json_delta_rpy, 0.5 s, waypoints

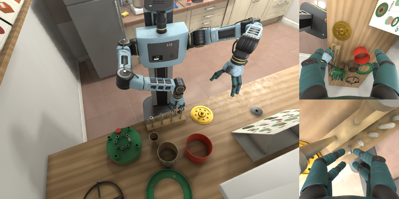R 382 43 785, 4 -2 -100, -39 -92 0, 17, tips 18 -16 131, 19 17 131, -19 16 131, -19 -16 131. L 453 261 1050, 9 -18 -98, 89 45 0, 112, tips 19 66 131, 19 -66 131, -19 -66 131, -19 66 131. Base. Camera 967 -118 1650, -63 -1 -78, 10 99 -9

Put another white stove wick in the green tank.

{"right": {"position": {"x": 0.0, "y": 0.3, "z": -3.9}, "rotation": {"roll": 0.1, "pitch": -0.1, "yaw": 0.0}, "grip": 0.03, "thumb": {"thumb_x": 0.0, "thumb_y": 7.1, "thumb_z": 0.0}, "index": {"index_x": 0.0, "index_y": -7.3, "index_z": 0.0}, "middle": {"middle_x": 0.0, "middle_y": -9.1, "middle_z": 0.0}, "ring": {"ring_x": 0.0, "ring_y": 9.1, "ring_z": 0.0}}, "left": {"position": {"x": 0.0, "y": 0.2, "z": 0.0}}, "base": {"forward": 0.0, "left": -0.1, "turn_left": 0.0}}
